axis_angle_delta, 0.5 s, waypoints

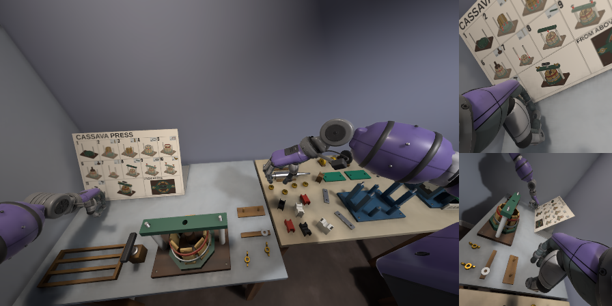R 411 -280 202, 0 1 -100, 50 87 1, 31, tips 15 23 125, 24 69 126, 6 70 125, -10 40 66. L 606 375 28, 0 0 -100, -100 -1 0, 11, tips 17 -28 107, 18 -63 109, 6 -44 64, -10 -42 58. Base. Camera 138 -25 606, 73 -22 -65, -29 -96 0

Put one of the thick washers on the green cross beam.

right position: 0.0 0.0 0.0; gripper: 3.1; thumb: -0.1 0.0 0.0; ring: 0.0 0.0 0.0
left position: -7.3 -8.1 6.3; rotation: 0.00 -0.03 -1.00 27.4; gripper: 0.0; thumb: 0.0 -0.3 -0.2; index: 0.1 0.5 -0.2; middle: 0.0 0.0 0.0; ring: 0.0 0.1 0.1
